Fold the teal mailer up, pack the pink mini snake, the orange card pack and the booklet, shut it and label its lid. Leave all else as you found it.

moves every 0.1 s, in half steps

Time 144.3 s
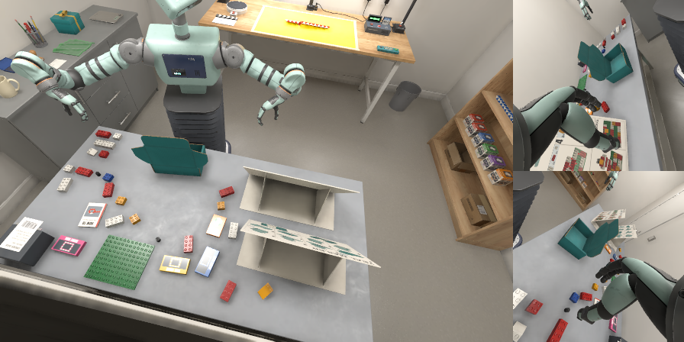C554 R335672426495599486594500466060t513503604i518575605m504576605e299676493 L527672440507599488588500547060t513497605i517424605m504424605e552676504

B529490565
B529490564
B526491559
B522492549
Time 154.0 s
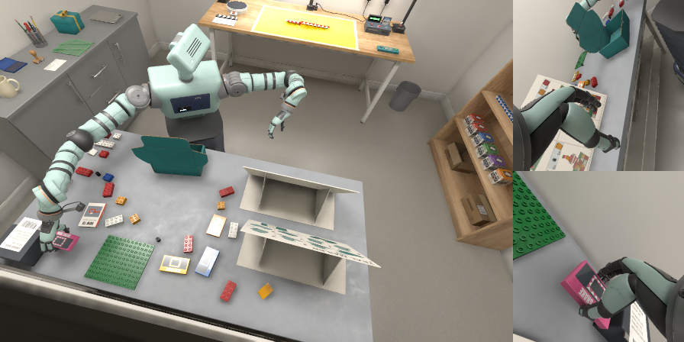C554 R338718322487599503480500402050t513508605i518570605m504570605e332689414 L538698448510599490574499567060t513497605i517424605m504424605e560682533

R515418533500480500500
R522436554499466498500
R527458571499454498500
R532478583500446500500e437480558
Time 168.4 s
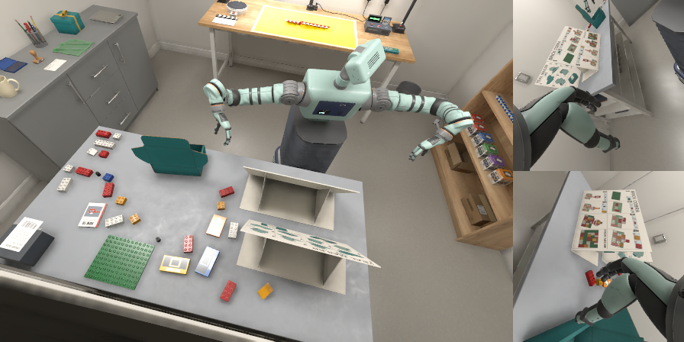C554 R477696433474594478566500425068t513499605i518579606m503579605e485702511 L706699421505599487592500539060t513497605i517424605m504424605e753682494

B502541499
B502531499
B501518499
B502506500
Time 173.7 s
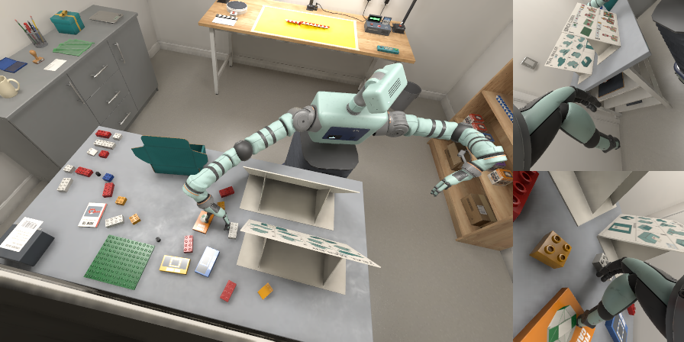C554 R475732345488594467596502472070t510497604i518579606m503579605e498702420 L708698376505599487592500539060t513497605i517424605m504424605e756682448

R496510499t506501501i500504500m500504500
R496492499t506498501i500506500m500506500
R494472502t506497501
R489458507t504496500m500503500
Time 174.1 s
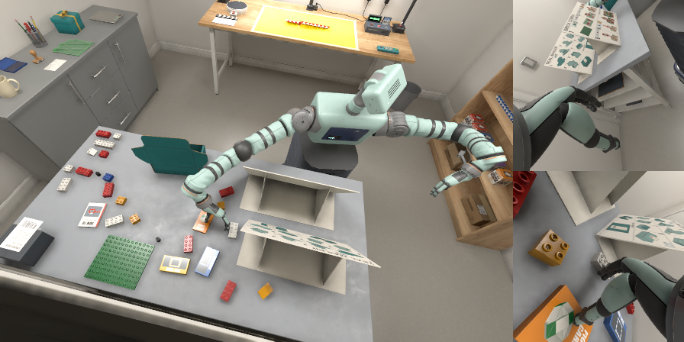C554 R474730345489594468596501472077t515495605i518585605m503584605e498700420 L708698375505599488592500539060t513497605i517424605m504424605e756682448

R482454511495500497500t499498500
R467470515494502500500t497499500
R457492517494502502500
R452500515493502504500
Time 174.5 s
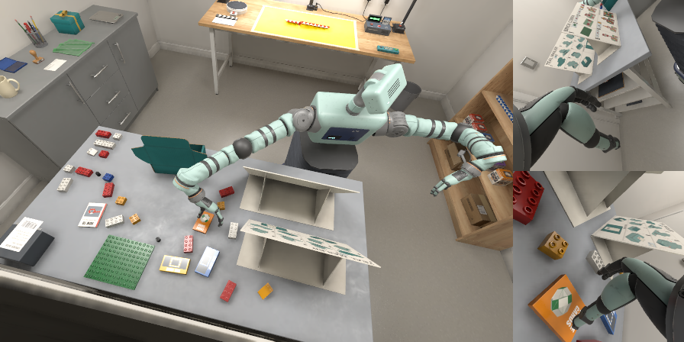C554 R467724347490593464596500472080t513493604i518585606m503585605e498693417 L708698375505599487592500539060t513497605i517424605m504424605e756683448

R452500515493504504500e521424461
R475500515496502501500e521428463
hold
hold
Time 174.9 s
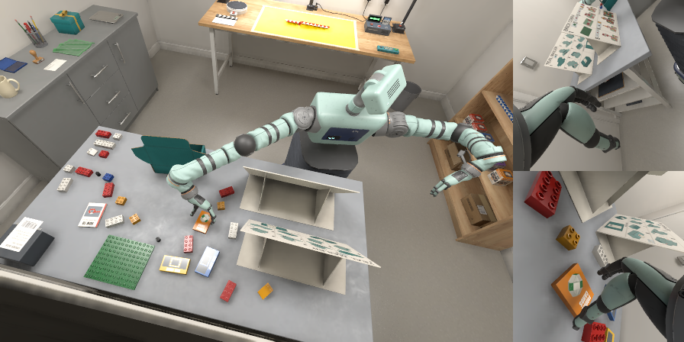C554 R461725349489591461596499471080t513493604i518585606m503585605e501681412 L708698375505599487592500539060t513497605i517424605m504424605e756683448

hold
R501512504e497522505
R501526504501502502500e492544510
R501530504e493546514
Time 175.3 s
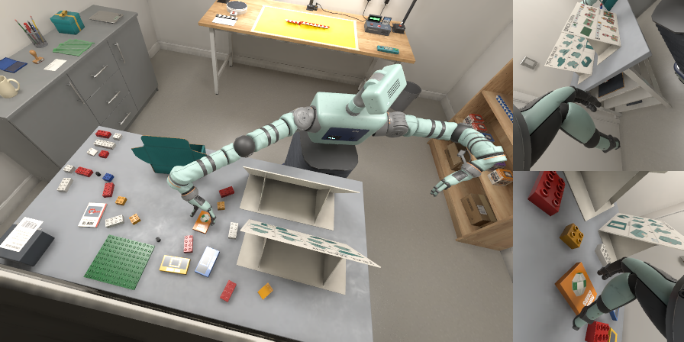C554 R460728349488591461595500470080t513493604i518585606m503585605e500686413 L708698375505599487592500539060t513497605i517424605m504424605e756682448

R503528503500502500500e494534510
R503522503e501520504
R503514503e504508499
Re505502497
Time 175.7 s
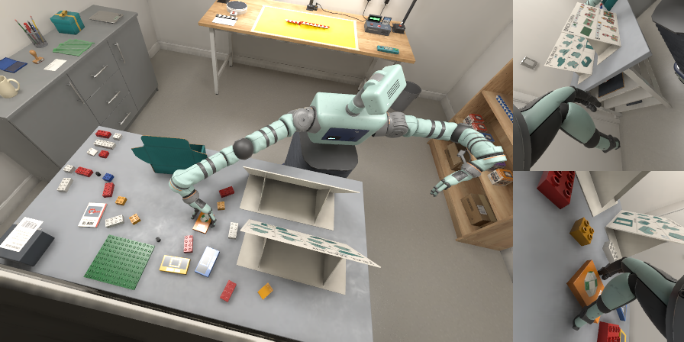C554 R460734349487591462595500469080t513493604i518585606m503585605e499690415 L708698375505599487592500539060t513497605i517424605m504424605e756683448

R503498505
hold
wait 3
Rt500504500i500497500m500495500
hold
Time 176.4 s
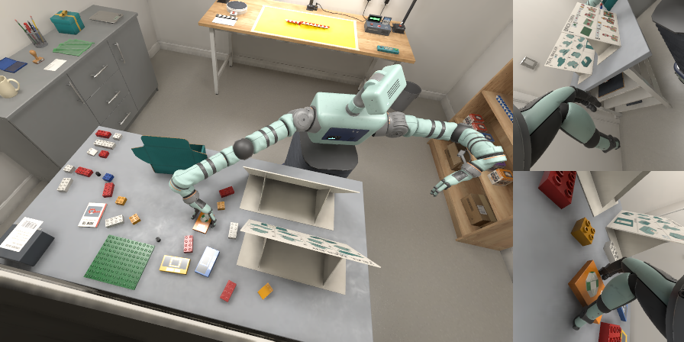C554 R460734349488592462595500469079t513493604i518585606m503584605e500690414 L708698375505599487592500539060t513497605i517424605m504424605e756683448

Ri500497500
Ri500496500m500495500
Rt500502500i500496500m500495500
Ri500495500m500495500
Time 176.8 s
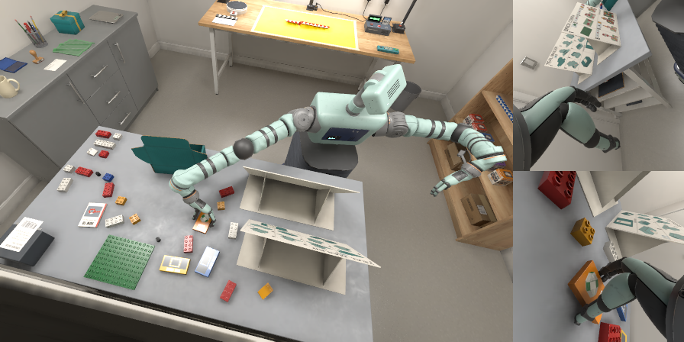C554 R461734349488591462595500469069t513498605i517581605m503578605e500690414 L708698375505599487592500539060t513497605i517424605m504424605e756683448

Rt500501499i500495500m500495500
Rt500504500i501495500m500495500
Rt500505500i501495500m500495500
Rt500505500i501495500m500495500
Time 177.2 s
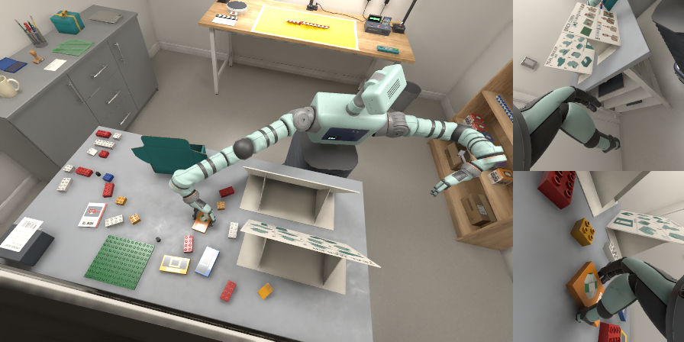C554 R461734349488591462595500469061t513501605i517577605m503572605e500690414 L708698375505599487592500539060t513497605i517424605m504424605e756683448

Rt500504500i500494500m500495500
Rt500499500i500494500m500500499
Ri500494500
Ri501494500
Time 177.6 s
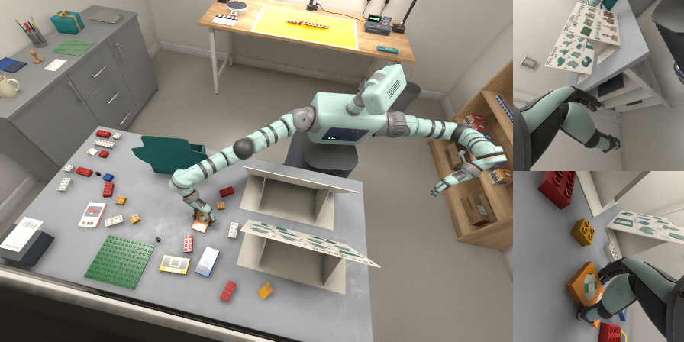C554 R461734349488592462595500469057t513502605i517572605m503571605e500690414 L708698375505599487592500539060t513497605i517424605m504424605e756683448

Ri501494500
Rm500500501
Rt500501500i500499500
Rt500507500i500496500m500498500
Rt500512500i500493500m500496499
Rt500513500i500491500
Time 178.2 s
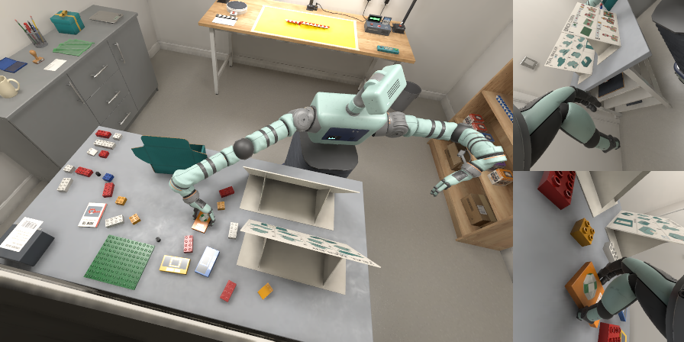C554 R461734349488591462595500469054t513504604i517570605m503570605e500690414 L708698375505599487592500539060t513497605i517424605m504424605e756683448

hold
Rt500513500i500489500m500495500
Ri500489499
Ri500490499
hold
R501494502
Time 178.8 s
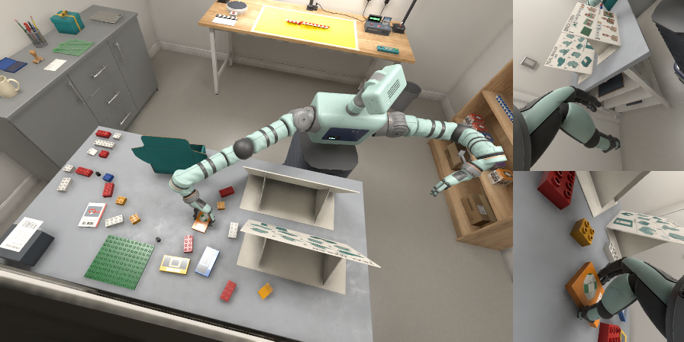C554 R461733349488592462595500469053t513504605i517569605m503570605e500690414 L708698375505599487592500539060t513497605i517424605m504424605e756683448

R501482502
R503458503
R503432505
R506416507498504501500
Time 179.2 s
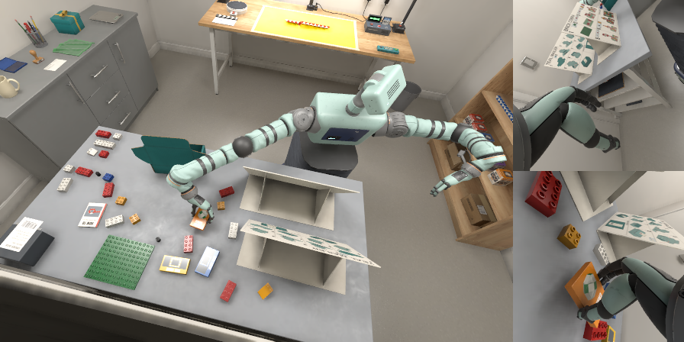C554 R460723349487591462595500469053t513504605i518569605m503570605e499688415 L707698375505599487592500539060t513497605i517424605m504424605e756683448

R514410513500508500500
R519414526501516498500
R530422542501528498500
R542438559503532497500
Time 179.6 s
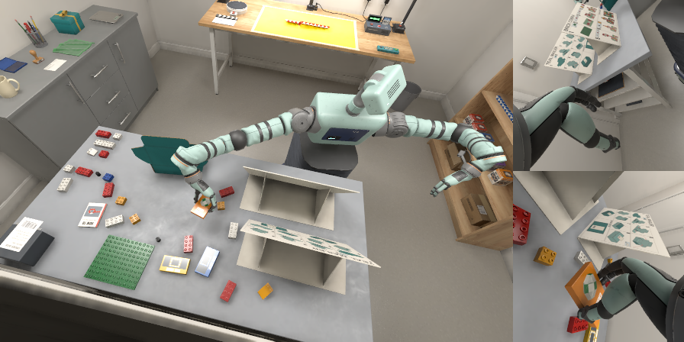C554 R465706356481592466588501453053t513504605i518569605m503570605e492692429 L707698375505599487592500539060t513497605i517424605m504424605e756683448

R546452573503532495500
R544462581503532495500
R539472587503530495500
R535480588503528495500
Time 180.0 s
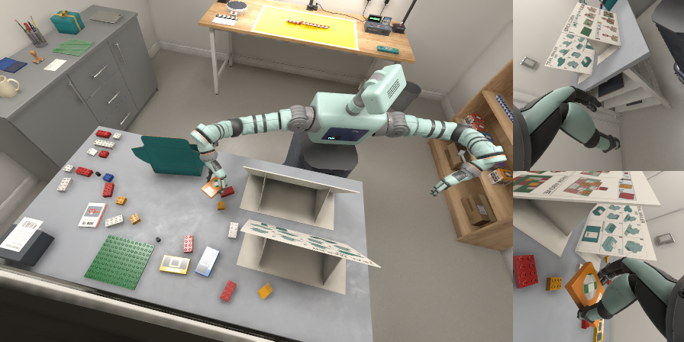C554 R474698374475593472575500434053t513504605i518569605m503570605e487697452 L708698375505599487592500539060t513497605i517424605m504424605e756683448

R533482588503528495500
R526484570503522495500
R511492534
Rt502513500
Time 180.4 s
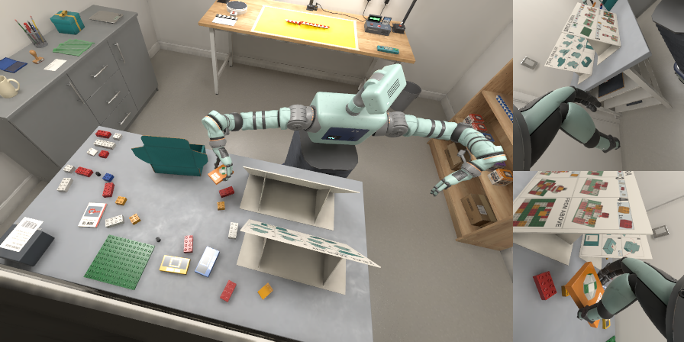C554 R478696385474594477566499425053t513504605i518569605m503570605e487700465 L708698375505599487592500539060t513497605i517424605m504424605e756683448

R500498500502500499500
hold
R501496504
R502488506e500486506 L502490506e501490502
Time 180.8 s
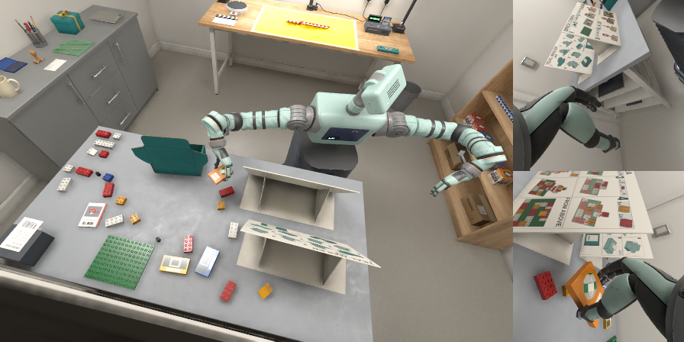C554 R478696385474594478566500425053t514503605i518569605m503570605e487700465 L708698375505599487592500539060t513497605i517424605m504424605e756683448

R502472506e498454523 L502472506498500501500e500468506
R500456506498500501500t499514500e496426532 L502456506e499442513
R500450506e497422528 L500450508e499432511
R501452504e499426519 L501452504e496430509
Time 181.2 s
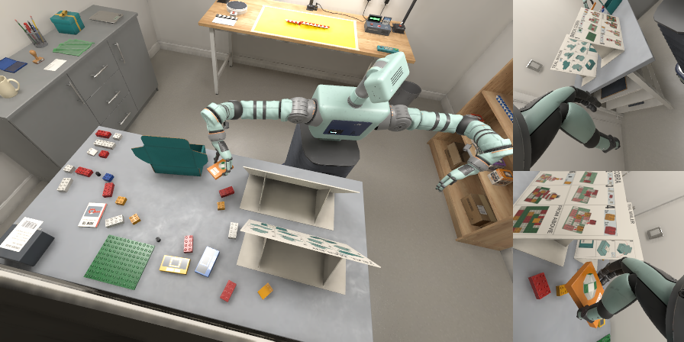C554 R478686386474594476566499425053t513503605i518569605m503570605e486686470 L707688376505599486592501539060t513497605i517424605m504424605e756672450

R502460499e498432515 L502462499e498432509
R499478496e499448511 L501478498e498446507
R499494496502500499500e499474502 L501494498502500499500e500476500
Re499494498 Le498494494
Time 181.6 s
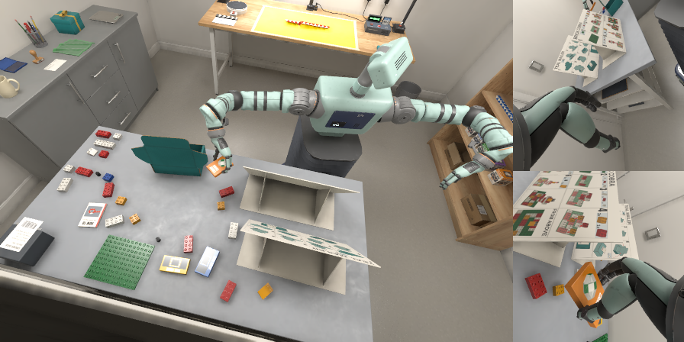C554 R478683385474594478566500425053t513503605i518569605m503570605e486675473 L708685376505599488592500539060t513497605i517424605m504424605e755661452

hold
L501496502
hold
B499500500
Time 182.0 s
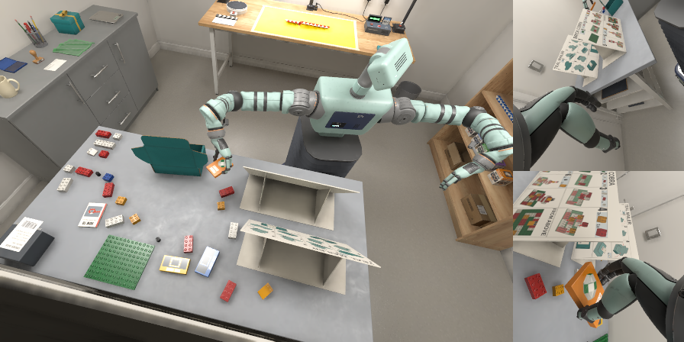C554 R478683385474594478566500425053t513503605i518569605m503570605e486675473 L708685375505599488592500539060t513497605i517424605m504424605e755661451

B491501500
B477503499
B462504499
B452505499
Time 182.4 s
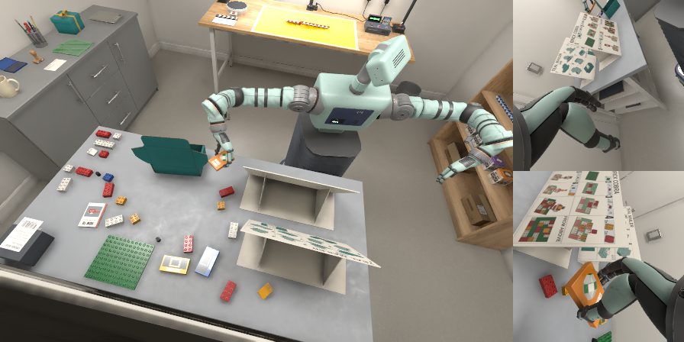C554 R479684397474594478566500425053t513503605i518569605m503570605e487676483 L709685386505599488592500539060t513497605i517424605m504424605e756662461

B446506499
B445507499
B449506499
B458505499
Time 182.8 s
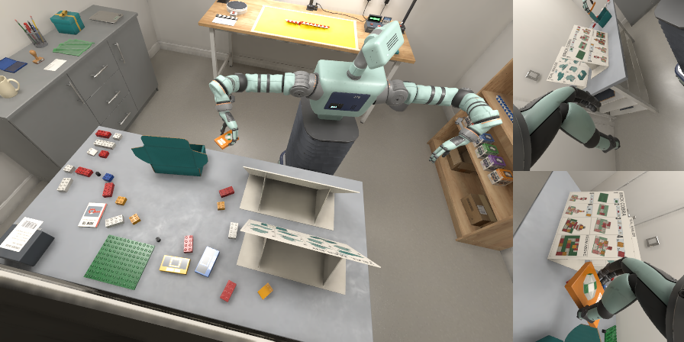C554 R483683422474594477566500424053t513503605i518569605m503570605e490675507 L712685411505599487592500538060t513497605i517424605m504424605e759661484

B471503499
B486501499
B497498500
B500491500
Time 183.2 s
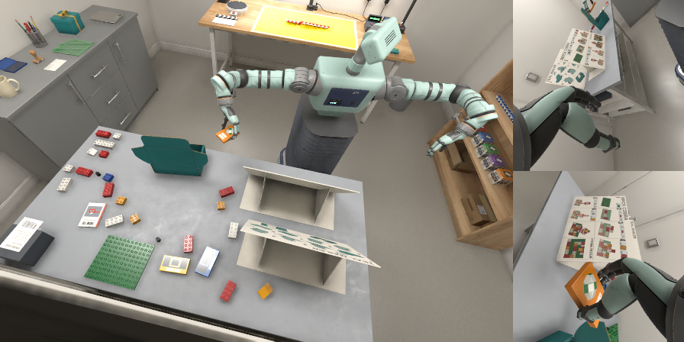C554 R483683427474594478565500424053t513503605i518569605m503570605e491675515 L712685416505599487592500538060t513497605i517424605m504424605e760661491

B500482500
B499473500
B498465500
B498458500
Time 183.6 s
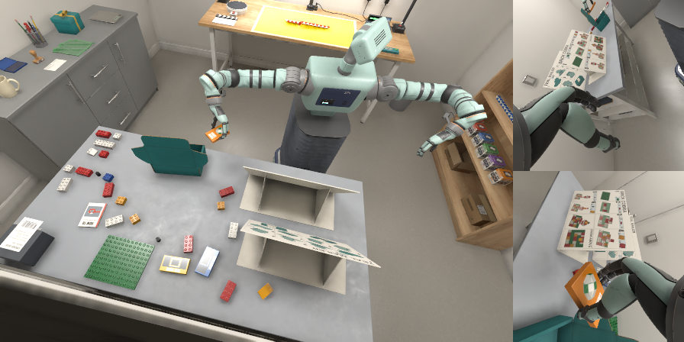C554 R469683428474594478565500424053t513503605i518569605m503570605e480675516 L699685417505599487592500538060t513497605i517424605m504424605e749661492

B498452500
B497446500
B497442501
B497437501
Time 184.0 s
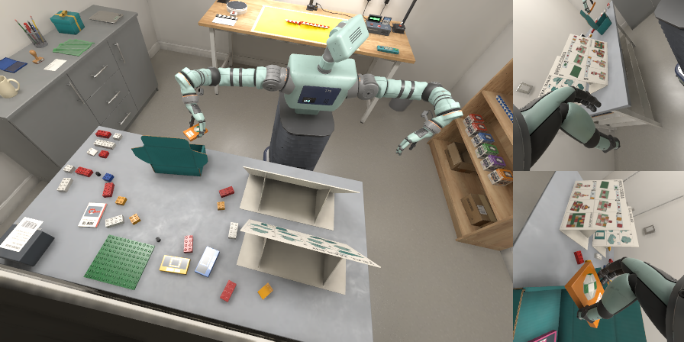C554 R445683429474594478566500424053t513503605i518569605m503570605e456675517 L674685418505599488592500538060t513497605i517424605m504424605e725661494

B497434500
B496433500
B496432500
B497432500
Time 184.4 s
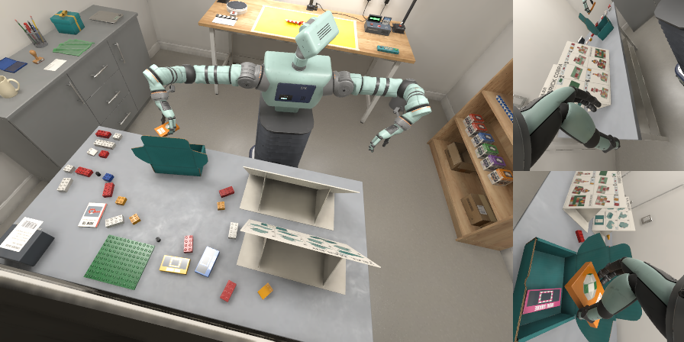C554 R414683432474594478566500424053t513503605i518569605m503570605e426675519 L643685421505599488592500538060t513497605i517424605m504424605e695661496

B497433500
B497436500
B497440500
B497445500
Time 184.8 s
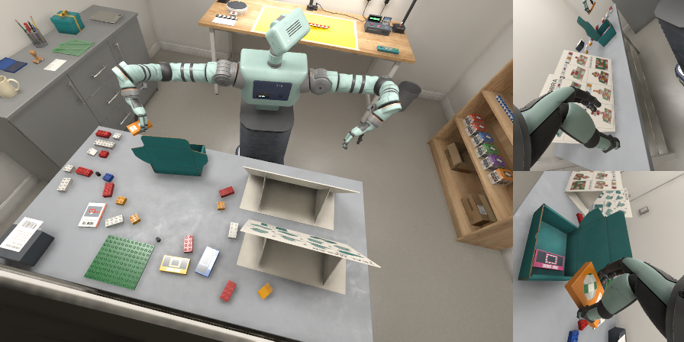C554 R386684434474594478566500424053t513503605i518569605m503570605e397675521 L615685423506599488592500538060t513497605i517424605m504424605e667661498

B497450500
B498456501
B499463501
B499471500
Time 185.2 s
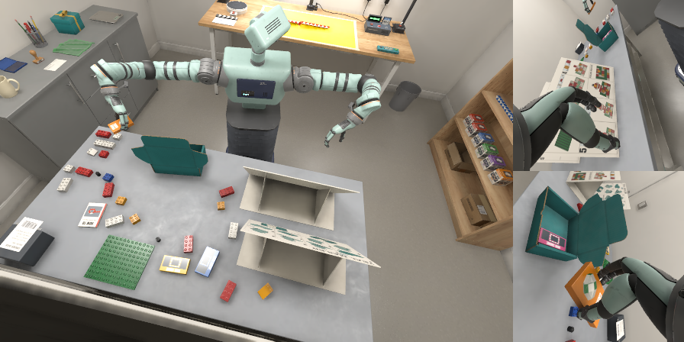C554 R367684435475594478566500425053t513503605i518569605m503570605e378675522 L597685424506599488592500539060t513497605i517424605m504424605e647661500

B499479500
B499487500
Rt501514499
hold
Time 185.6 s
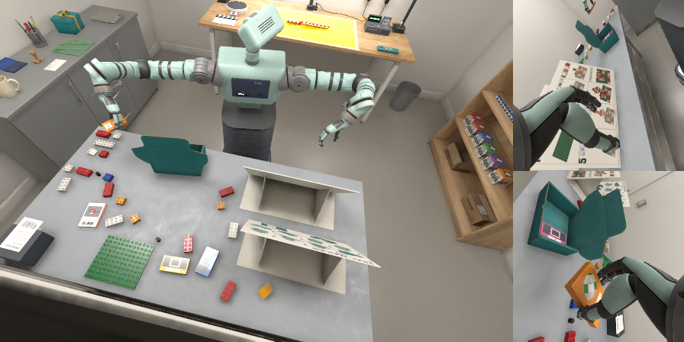C554 R363683435474594478566500425053t513504605i518569605m503570605e371675523 L592685424506599488592500538060t513497605i517424605m504424605e640662500

hold
hold
L497496503
hold
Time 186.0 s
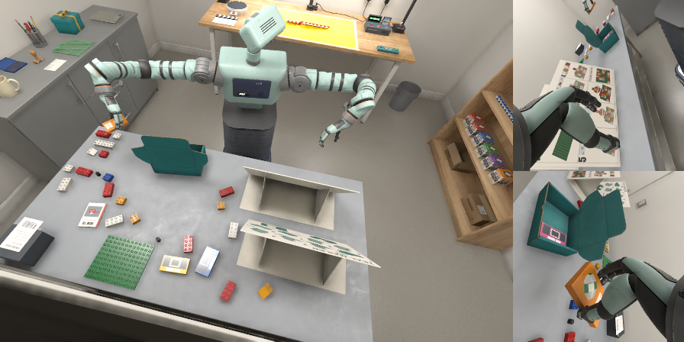C554 R363683435474594478566500425053t513504604i518569605m503570605e371675523 L593685424505599488592500538060t513497605i517424605m504424605e641661500

hold
hold
R509496502500498500500
R544500503498488501500
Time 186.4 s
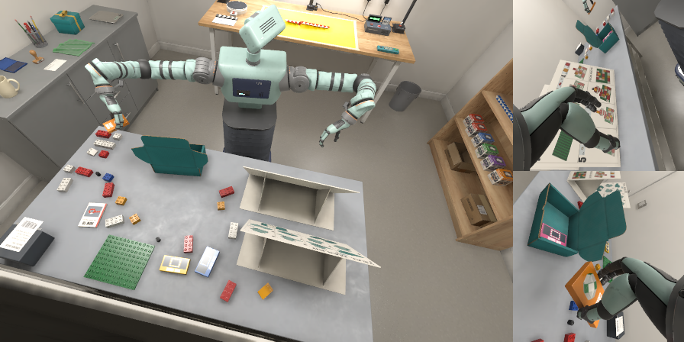C554 R365683435475594477567500426053t513504604i518569605m503570605e371675523 L593685424505599488592500538060t513497605i517424605m504424605e641661500

R582502505498478501500
R597502506498474501500
R600504505498472501500
R600504505498470501500
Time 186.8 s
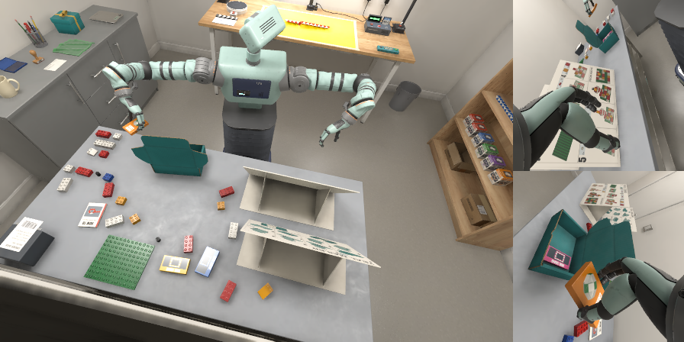C554 R387685435479593471580500440053t513504604i518569605m503570605e372677524 L593685424505599488592500538060t513497605i517424605m504424605e641661500

R598506503498470501500
R597512499498470501500
R596518496496470501500
R593528490496470499500
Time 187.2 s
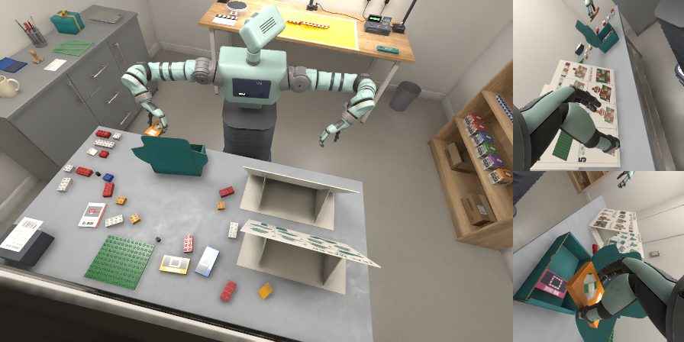C554 R408689434484592465592500460053t513504604i518569605m503570606e371677520 L593685424505599488592500538060t513497605i517424605m504424605e641661500

R587538484498468499500
R579550477498468501500
R571556473496470501500e503508450
R570558474496470499500e508520442
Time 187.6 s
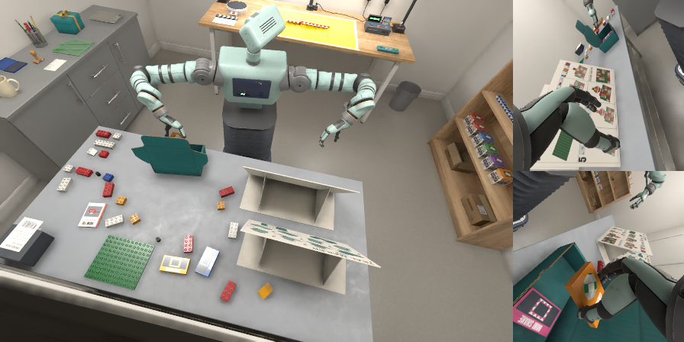C554 R425701428493592461598500482053t513504604i518569605m503570605e372676511 L593685424505599488592500538060t513497605i517424605m504424605e641661500

R564560475498472499500e510534444
R545560482498480501500
R526562489498488501500
R510562497
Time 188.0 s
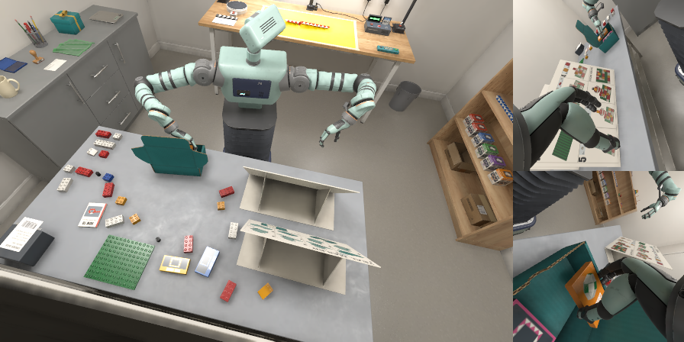C554 R434715424498592460600500495053t513504604i518569605m503570605e374685502 L593685424505599488592500538060t513497605i517424605m504424605e641661500

R502558501
R501552504
R499546502
R499540502
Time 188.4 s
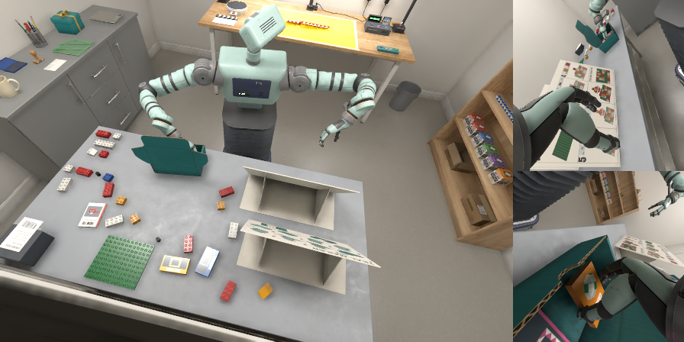C554 R434727424498591460600500495053t513504604i518569605m503570605e376693503 L593685424505599488592500538060t513497605i517424605m504424605e641661501

R501536502
R501526502
R499516502
R499508502
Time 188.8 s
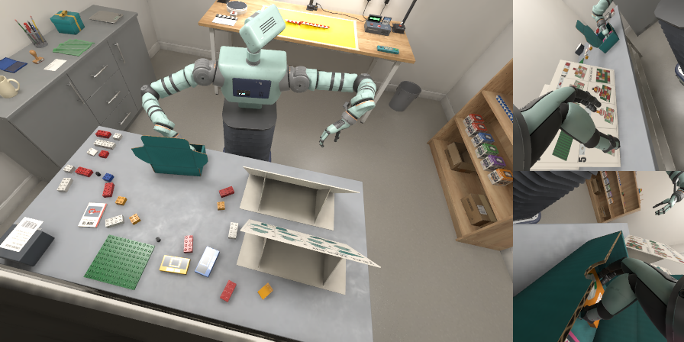C554 R434733425498591459600500495053t513503604i517569605m503570605e377697504 L593685424505599488592500538060t513497605i517424605m504424605e641661500

hold
hold
hold
R498498501500500500500
hold
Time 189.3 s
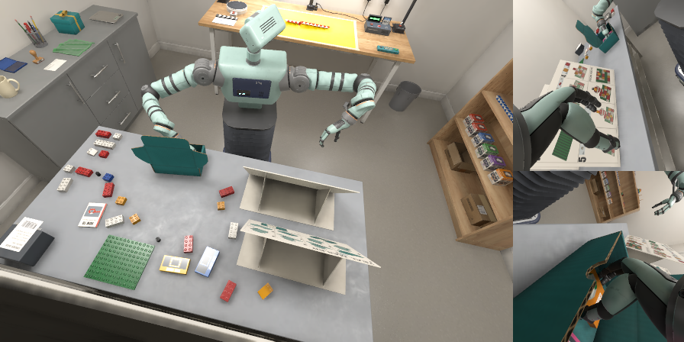C554 R434733425499591460600499495053t513503604i517569605m503570605e377697505 L593685424505599488592500538060t513497605i517424605m504424605e640661500

hold
hold
R499498502500500500500
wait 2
Rt499514500i500490499m501496499
Rt500510500i500493499m501497499
Rt500503500i500498500m500499500
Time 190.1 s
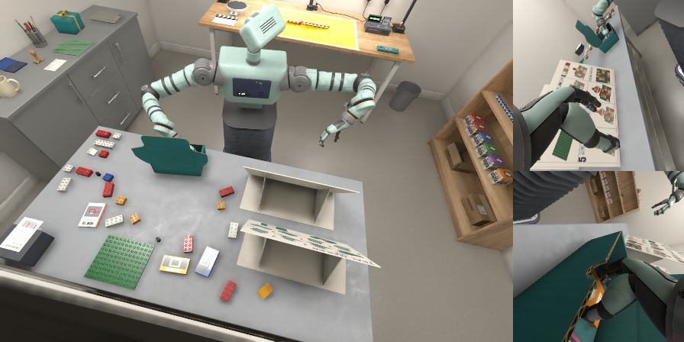C554 R434733425499591460600499495054t513503604i517569605m504570605e377697505 L593685424505599488592500538060t513497605i517424605m504424605e641661500

Rt501500500i500501500m499501500
Rt500499500i500502500m499502500
Rt500498500i500502500m500502500
Rt500498500i500503500m500503500
Rt500495500i500509500m500508500
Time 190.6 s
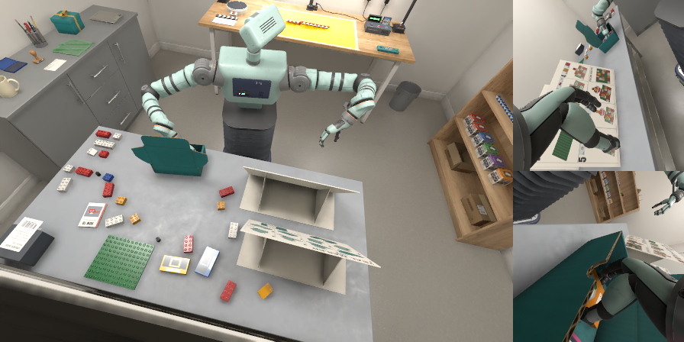C554 R434733425499591460600499495060t513500604i517572605m503573605e377697505 L593685424505599488592500538060t513497605i517424605m504424605e641661500

Rt500495500i500512500m500509500
Rt500498500i501512499
Ri501504500
R501496502i500499500
hold
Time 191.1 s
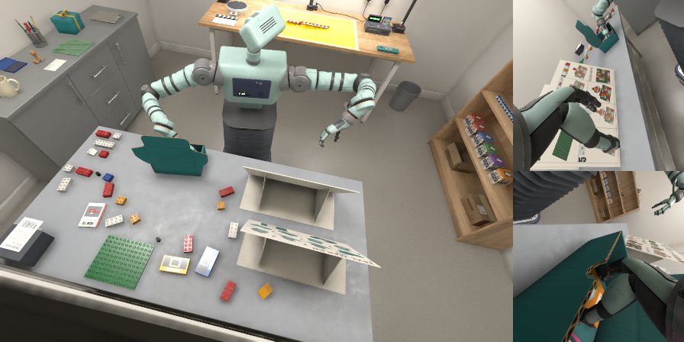C554 R434733425499591460600499495071t513497604i517582605m503581605e377697505 L593685424505599488592500538060t513497605i517424605m504424605e641661500

hold
hold
R498482501499500502500 L504522509
R498462501 L508548514
R500440500 L512558515
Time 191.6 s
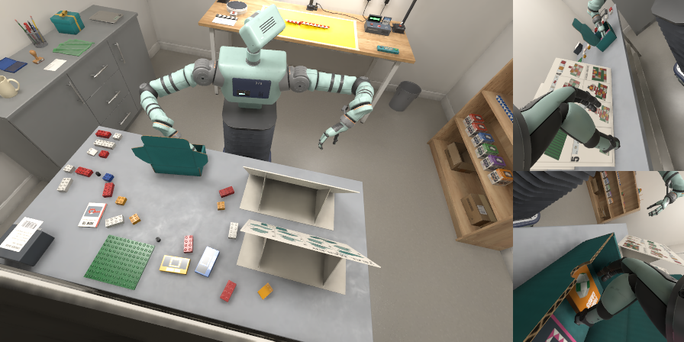C554 R434727424498591459600500495071t513497604i517581605m503581605e376694504 L594692426505599488592500538060t513497605i517424605m504424605e641666502

R501424502 L510552516498500501500
R499418504 L507530511
R500416508502502499500 L502508506
R503414520507508496500
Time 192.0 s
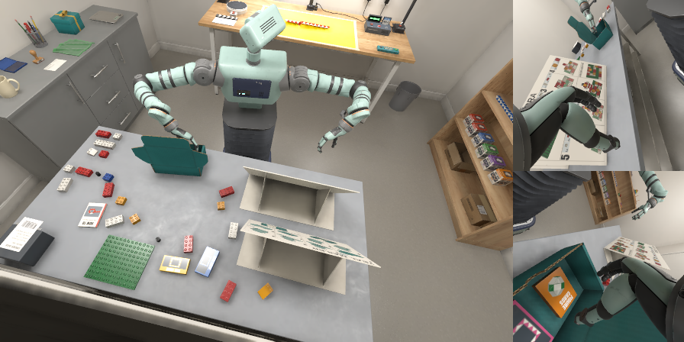C554 R434709426497592460600500493071t513497604i517581605m503581605e373682502 L595698427505599487592501538060t513497605i517424605m504424605e642673505

R503414534511514495500
R499416544514522496500e492430525
R489424544517526495500e494442526
R459460525521528494500e495478528
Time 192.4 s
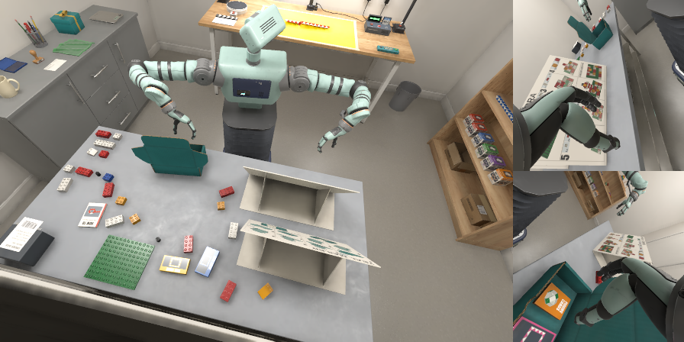C554 R432693434494596472597499476071t513497604i517581605m503581605e372667507 L595698428505599487592501538060t513497605i517424605m504424605e642673505

R428498502523530494500e496504524
R415524485521528494500e497510519
R420536478515522496500
R451524486508512500500
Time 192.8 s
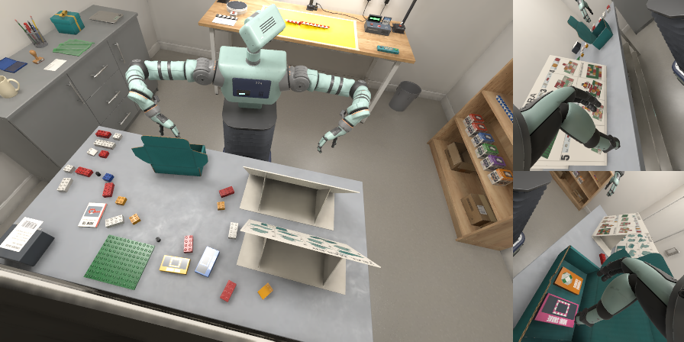C554 R416698431495599487591499459071t513497604i517581605m503581605e371669511 L595698427505599487592500538060t513497605i517424605m504424605e642673505

R483508498502506501500
hold
R501498502500500500500
hold
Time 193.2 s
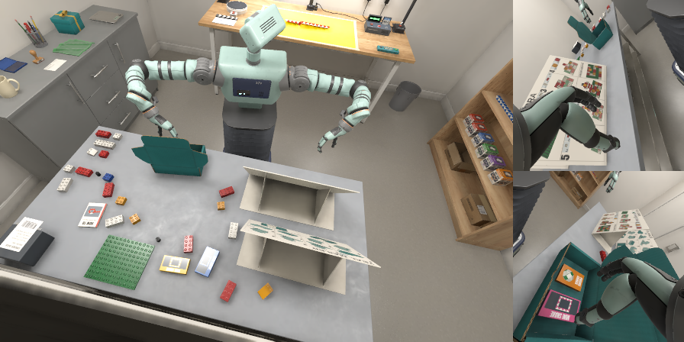C554 R415699431494599488590500457071t513497604i517581605m503581605e371669511 L595698427505599487592500538060t513497605i517424605m504424605e642673505

hold
R499498502
hold
B499496500
B497485500
